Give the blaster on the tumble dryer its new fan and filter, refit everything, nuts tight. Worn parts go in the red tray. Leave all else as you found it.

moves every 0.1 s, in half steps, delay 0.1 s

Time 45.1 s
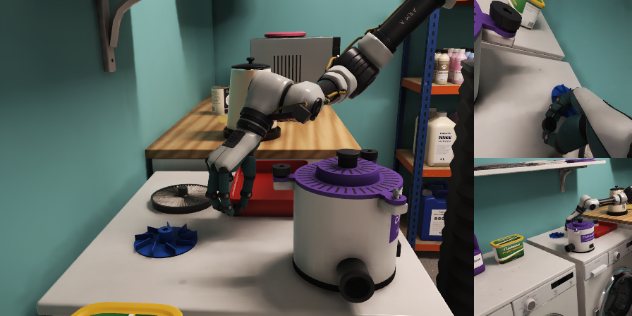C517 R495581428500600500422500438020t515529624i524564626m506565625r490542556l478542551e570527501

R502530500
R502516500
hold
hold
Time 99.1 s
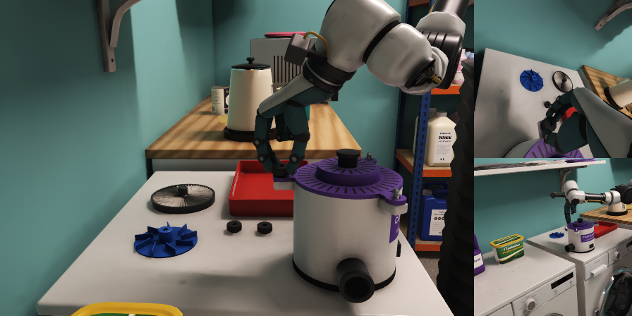C517 R514549398500600500418500557020t516530624i524565626m506565625r490540562l479539556e586519444

R504496500500380500500t500513496r500500497l500500498
R502496500500374500500t500512496r500500497l501501498
R502496500500374500500i499491497l501501498
R504496500498374500500m500495498r500501497l500501498
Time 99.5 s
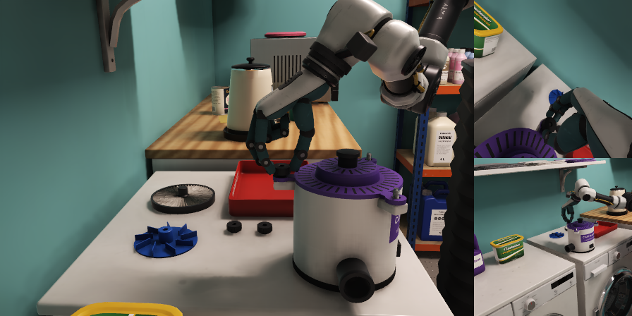C517 R514549398500600501402500479021t516529624i523564625m506565625r490540559l479540553e583530463

R504496500498374500500
R504496500498374500500
R504496500498380500500t500512497i499492498r499501499l500501499
R504496500498386498500
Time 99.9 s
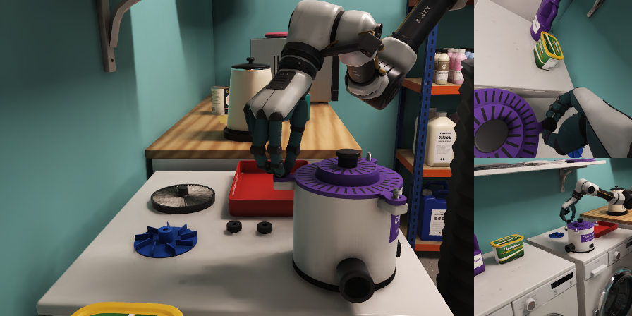C517 R514549398499600501448500415021t515529624i524564625m506565625r490541557l479541552e571526480

R504494500500390498500
R502494498500394498500i499493498r500502499
R502496500500394500500
R502496500498400500500
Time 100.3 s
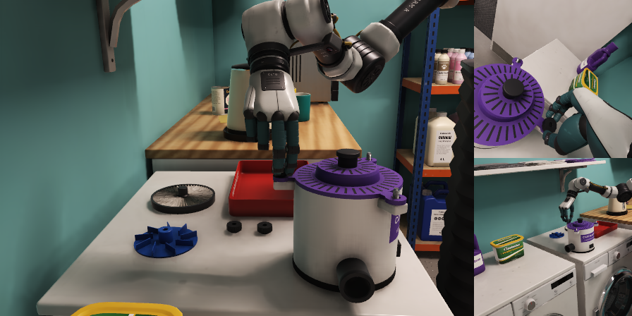C517 R514549398500600501517501401021t515528624i524563625m506564624r490543556l478542551e562516476

R504496500498414500500t500510497i499495498m500497499
R504494498498444500500t500503500i500498500m500499500
R504494498500478500500t500499500i500501500m500501500r500499500
R502496500500524500500t500498500i500504500m500504500
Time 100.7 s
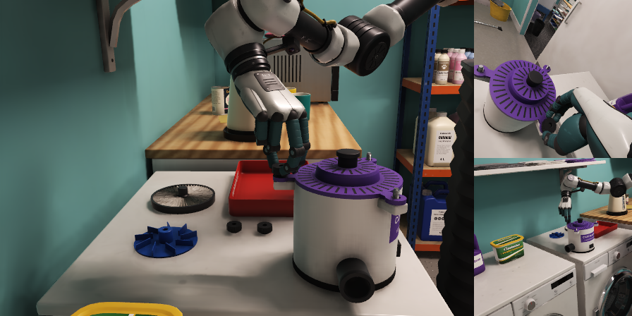C517 R514549398500600500554500416023t515526624i524564625m506564625r490543556l478542551e560508465

R502496502500564500500t499496500i500506500m500506500
R504498504500590500500t499495499i500508500m500507500r500500503l500499501
R506496503500600500500t500496500m500505501r500499504l501498505
R504496500500604500500t500498500r500498507l500499504
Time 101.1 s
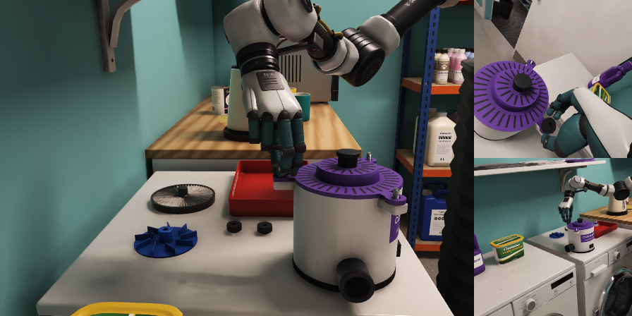C517 R514549398500600501507501400036t515521624i524572625m506572625r490542558l478540553e563517479

R504496498500606502500l500499503
R504498498500610502500r500499505l500500502
R504498498500616500500r500500502
R502498500500624500500r500500502l501500502
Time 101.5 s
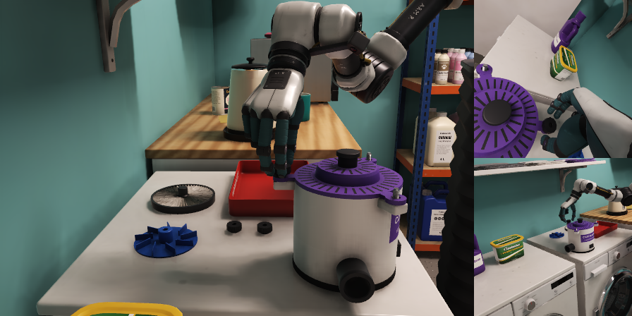C517 R514549398500600500440500420038t515520624i524573625m506573625r490540565l478540557e572527479

R502498500500628500500
R502498500502626500500l500500502
R504498500502628500500
R504496500502628500500t500505500i500496500m501495500l500499501
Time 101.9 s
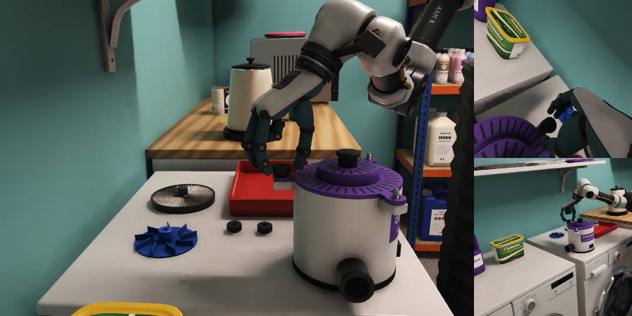C517 R514549398500600499400500491038t515520624i524573625m506573625r490540566l478540559e584529461

R504496500502626500500
R504496500502620500500t500505500i500496500m500495500
R504496500502608500500t500504500i500496500m500495500
R504494502502582500500t500504500i500496500m500495500
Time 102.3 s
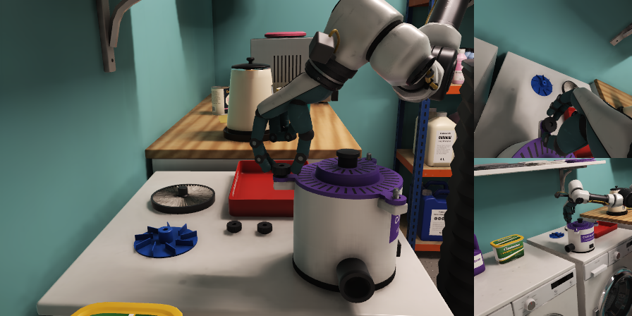C517 R514549398500600499423500564026t515526624i524568625m506567626r490540566l478539559e585517442

R504494502502546500500t500504500i500496500m500499499
R506494503t500504500i500495500
Rt501503499i499499499m500496498
R506496503500500500500t501507498i499497499m500493499r500501498l501501498
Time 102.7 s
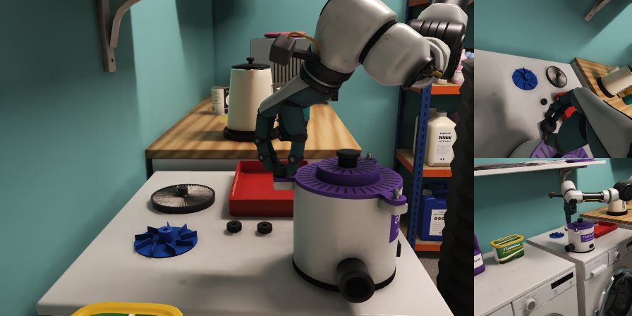C517 R514549398499600500438500578023t515528624i524566625m507566625r490540566l478539559e584510437

R504496502t501510497i499495498m500493498r500500497
Rt501512497i499493498m499493498r500500497l501501497
R504496500500476498500t501513496m499493497r500500497
R504496500500444500500r500500497l500500498
R504496502500410500500t501510497m500493498r500500497l500500498
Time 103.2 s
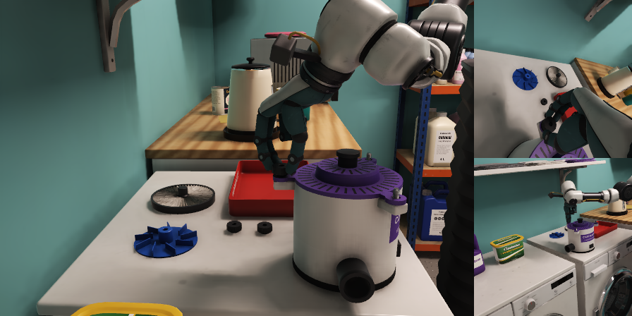C517 R514549398500600500431500572021t516530624i524565625m506565625r490540562l479540556e585515441

R504496502498390500500t500511497r500500497l500500498
R502496502500378500500t499510497m500494498l500501498
R502496500500374500500t499509498i499495499m500495499r500501497l500501498
R504496500500374502500t499510497l500501498
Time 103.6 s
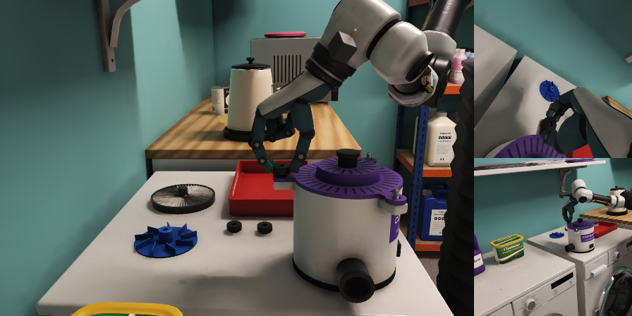C517 R514549398500600500400500509021t516529624i524565625m506565625r490540559l479541553e585529458

R504496500500374500500t499512497i499494499m500494498l500501498
R504496500500374500500t500511497m500495498r499501499
R504496500500376498500t500512497i499494498m500494498
R504496500498380498500t500513497r500502499
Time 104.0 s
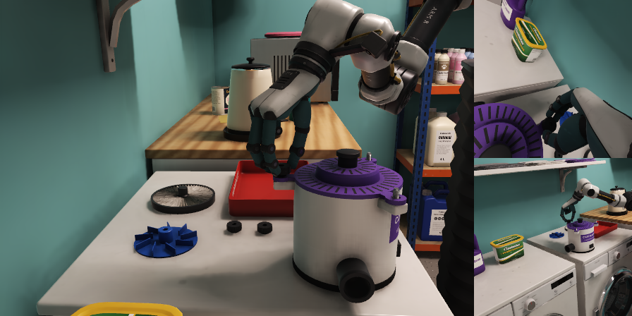C517 R514549398499600501426500432021t515529624i524564625m506565625r490541557l478542551e574528477

R504496500498384498500
R502494500498392498500
R502494498498392500500
R502496498500396500500
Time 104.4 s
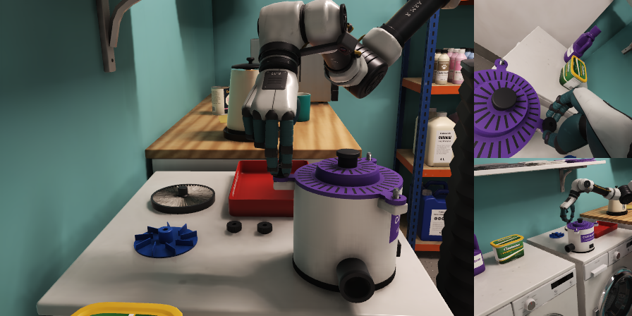C517 R514549398500600501493501400021t514529624i524564625m506565625r490543556l478542551e563518479

R502496498500404500500
R504496498500418500500t500510497i499496499m500496499
R506494499498446500500t499503500i500499500m500499500
R506496499498482500500t499499500i500501500m500502500
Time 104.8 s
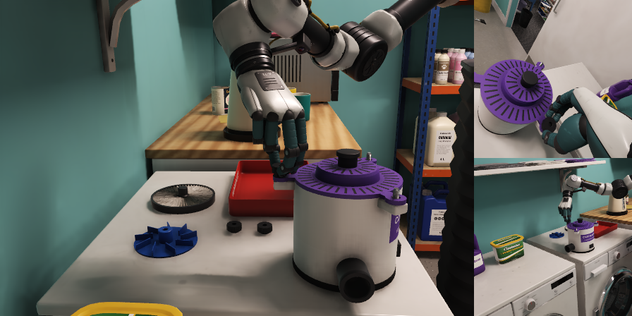C517 R514549398499600500550501414021t516528624i524564625m506564625r490543556l478542551e560509466

R504496500500528500500t499497500i500504500m500504500
R504496502502566500500t499496499i500506500m500507500
R504498502502590500500t499494499i500506500m500507500r500499502l500499501
R506498503500600500500t500496500i500505500r500498506l501498505
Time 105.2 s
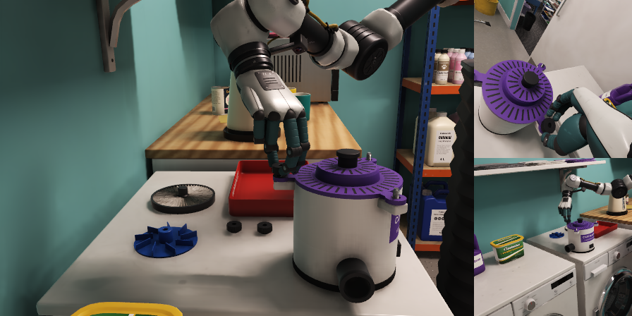C517 R514549398499600501530501405031t515523624i524569625m506569625r490543556l478542551e562515475

R504496500498604500500r500498504l500498504
R504496500498608500500r500497504l501498504
R504496498498612500500r500498503l501499503
R504498498500618500500r500499503
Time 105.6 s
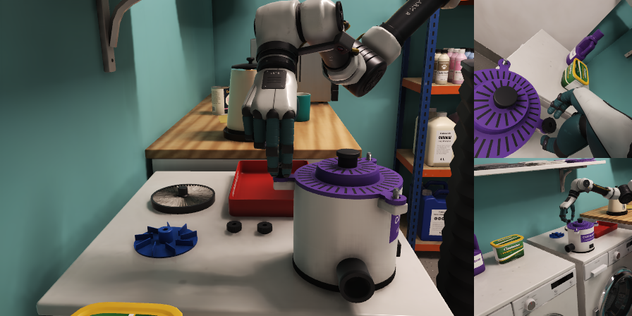C517 R514549398500600500463500407038t515520624i524573625m506573625r491540562l479539556e569525481

R502498498500624500500l500500502
R502498500502628500500r500500502
R504498500502626500500l500500501
R504498500502626500500r500501501l500500501
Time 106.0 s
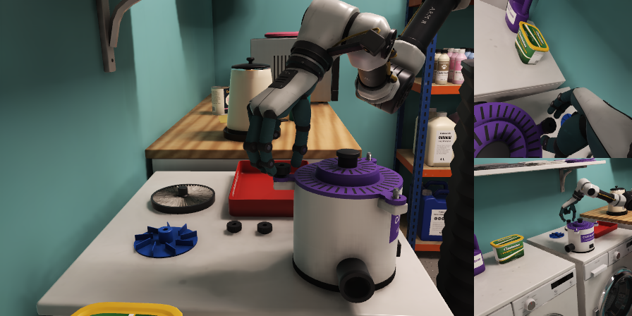C517 R514549398500600499407500463038t515520625i524573625m506573625r491539565l479539558e582530465

R504498500502626500500t500506500i500496501m500495500r499501501
R504498500502628500500
R504496500502620498500t500505500i500495500m500495500
R504494500502606498500t500505500i500493500m500495500
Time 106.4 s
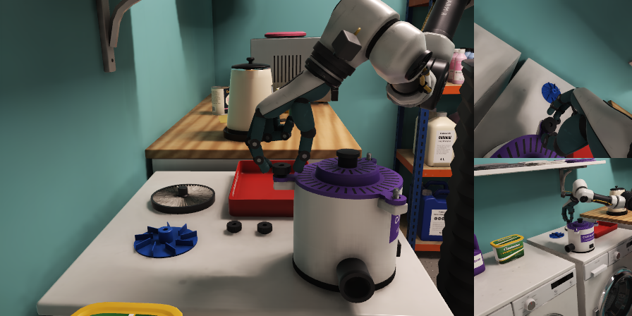C517 R514549398500600499410500543029t515525625i524570626m506568625r490540566l479539559e586520445

R504494502502578500500t500505500i500494500m500495500
R506494503502544500500t500505500i500494500m500499500
Rt501502499i500497499m500498499
Rt501508498i499496498m500495498r500501499l500501499
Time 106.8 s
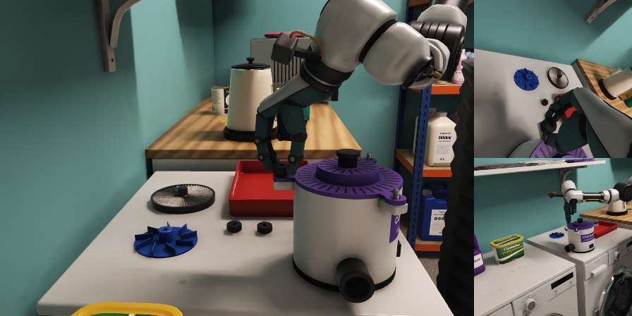C517 R514549398500600500438500579023t514528625i524565626m506566626r490540566l478539559e584510437

Rt502513496i498493497m500492497r500500497l501500497
R506496503500496500500t502514496i498492498m500492497l501501497
R504496500500470500500r500500497
R504496500500440500500t501513496r500500497l501501498
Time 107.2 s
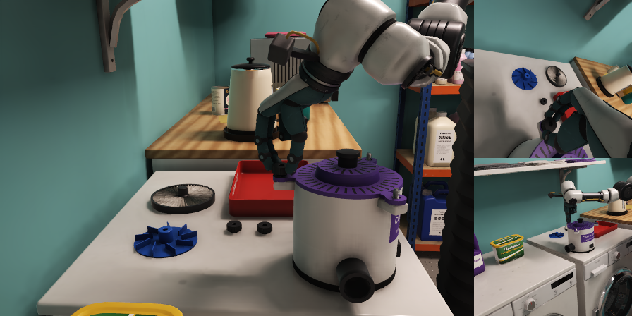C517 R514549398500600500437500578021t516529624i524565626m506565625r490540563l479539557e585512438

R504496502500408500500i499491497l500500498
R504496502500388500500r500500497l500500498
R502496500500376500500
R502496500500374500500t500513497r500501497l500501498
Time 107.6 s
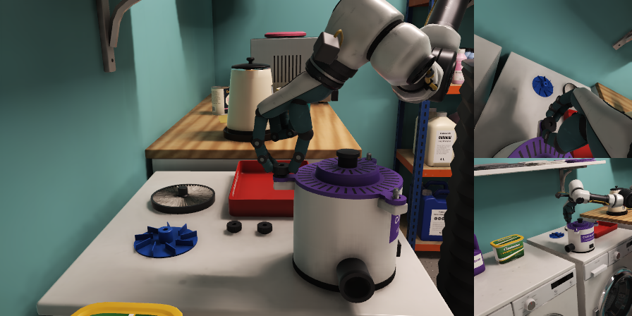C517 R514549398500600500404500527020t516529624i524565625m506565625r490540560l479540554e586526454

R504494500498374500500
R504494500498374500500
R504494500500374500500t500514496m500494498r500501499l500501498
R504496500500376500500
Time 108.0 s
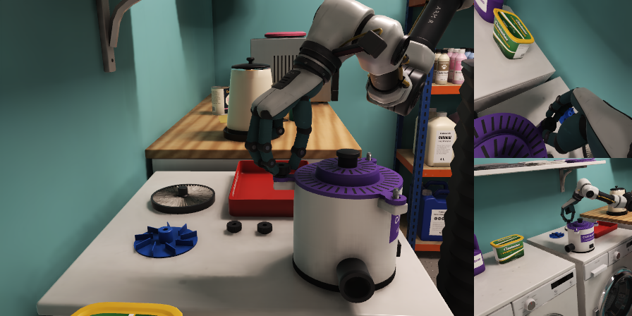C517 R514549398500600501415500447021t515529624i524564625m506565625r490541557l478541552e577530474

R504496500498380500500
R504494500498386500500i498493498r500501499
R504494498498392498500
R504494498498394498500
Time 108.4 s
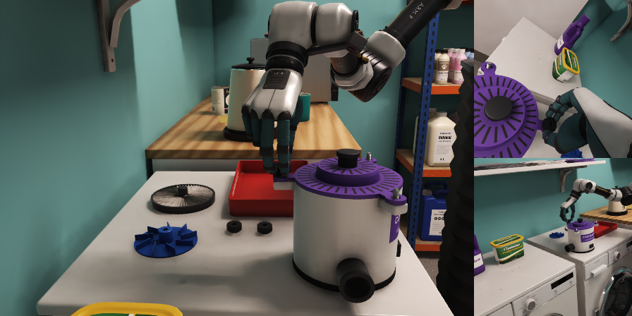C517 R514549398499600501477501403021t515529624i524564625m506565625r490542556l478542551e565521481

R502496498498396498500
R502496498498404500500
R504494498498420500500t500509498i500495499m500496499
R506494499500448500500t499502500i500499500m500499500
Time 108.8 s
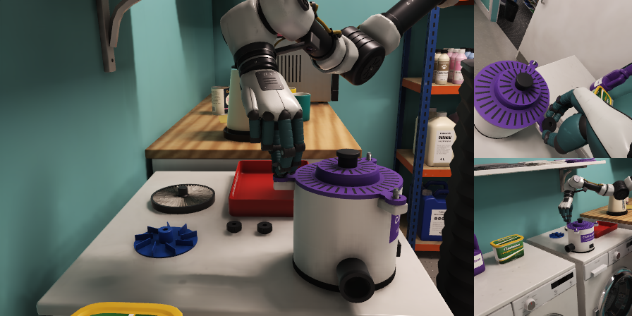C517 R514549398500600500541500409021t516529624i524564625m506564625r490542556l478542551e560510468

R506496499500488500500t499499500i500501500m500502500
R504496500502534502500t499497500i499504500m500504500
R504498502500570502500t499495499i500507500m500508500r500500501l500500501
R506498505500592500500t499494499i500507500m500507500r500500503l500499504
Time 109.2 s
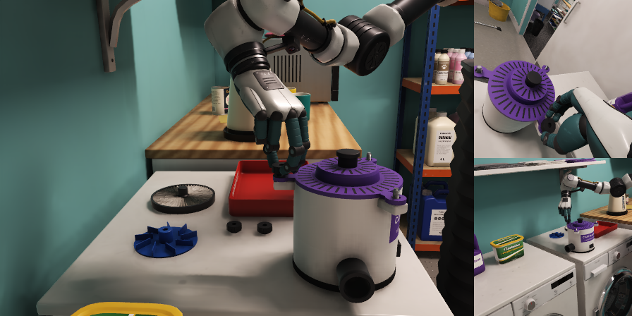C517 R514549398500600500542501409028t515524625i523567625m506567625r490542556l478542551e561513472

R506498503498600500500t500496500r500499503l500499503
R504496500500604500500r500498507l501498505
R504496498500608500500i500501500l500500503
R504496498500612500500t500501500r500500504l500500503
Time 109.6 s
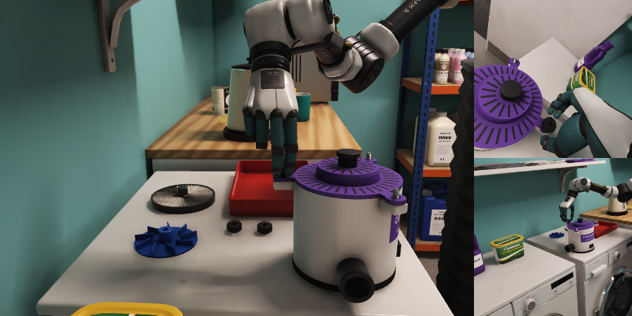C517 R514549398500600501478500403038t515520625i524572625m506573625r490540562l478540556e567523482

R504498498500618500500r500500502l500500502
R502498500500624500500r500500502l501499503
R502498500500626500500l501500501
R502498500502626500500l501500501
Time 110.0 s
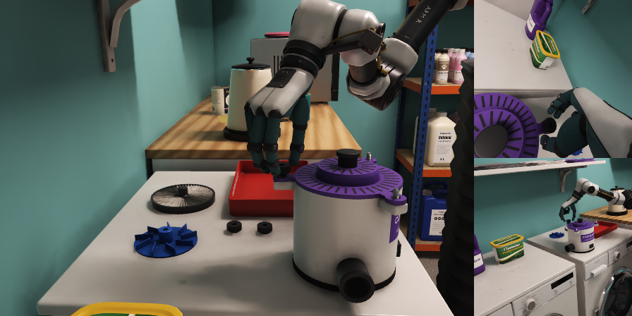C517 R514548398500600499416500446038t515520625i524573625m506573625r490540566l478539559e579530470

R504498500502626500500
R504498500504626500500t500506500i500495500m500495500l500499501
R504498500502626500500
R506496501502618500500t500505500i500495500m500495500
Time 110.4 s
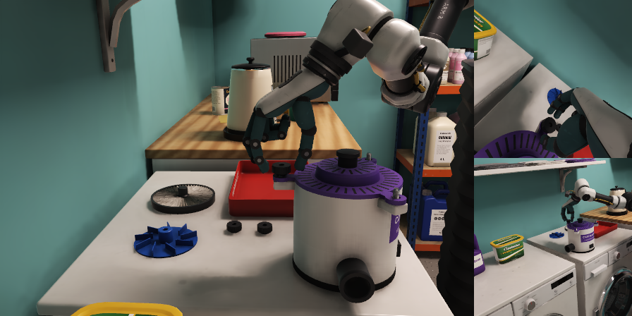C517 R514549398500600499403500526032t515523625i524570625m506570625r490540566l479539560e586524449

R506496501502604500500t500505500i500495500m500495500
R506494503502574500500t500505500i500495500m500495500
R504494502502540500500t500505500i500497500m500499500
Rt500503499m500497499
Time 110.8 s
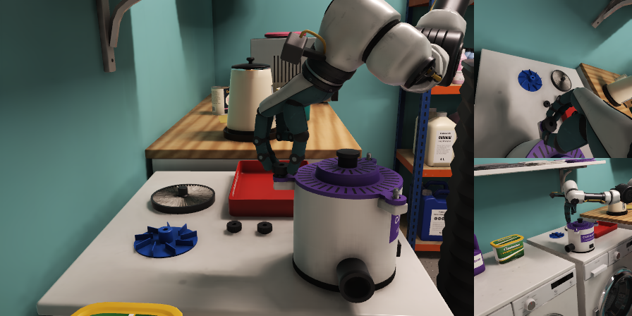C517 R514549398499600500436500577023t515528625i524565626m506567626r490540566l479539560e584510438

Rt501509497i499496498m500495497r500500498l500501498
Rt501510497i499495498m500494497r500500497l501500497
R504494502500494500500t501511497i499494498m500494498r500500497l501500497
R504494502500468500500t501512497m500494498r500500497l501501497
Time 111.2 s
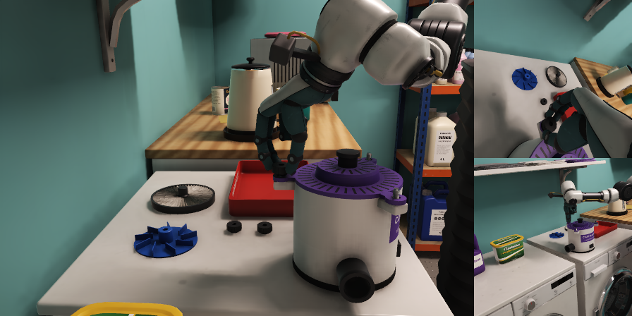C517 R514549398500600500437499578021t515529624i524565625m506566625r490540563l479539557e584510437

R504494502500438500500t501513496i499493498m500493498r500500497l501500497
R504494502500406500500r500500497l500500498
R504494502500386500500r500500497l500500498
R502494502500378500500l500500498
